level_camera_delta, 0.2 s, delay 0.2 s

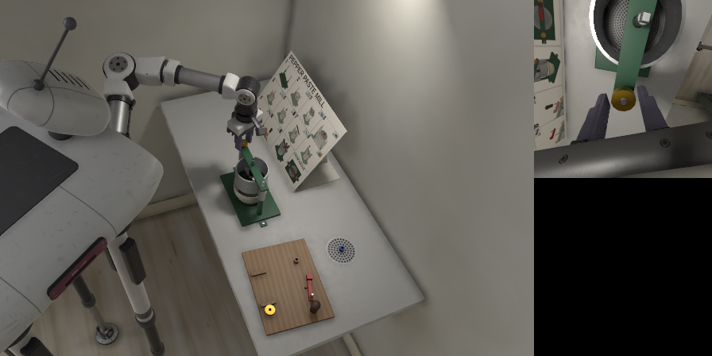R 25 1119 1004, 0 100 1, -69 0 -73, 37. Camera 1304, 7 79 61, 100 -9 0

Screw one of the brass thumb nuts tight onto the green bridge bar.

R500500500500499500463
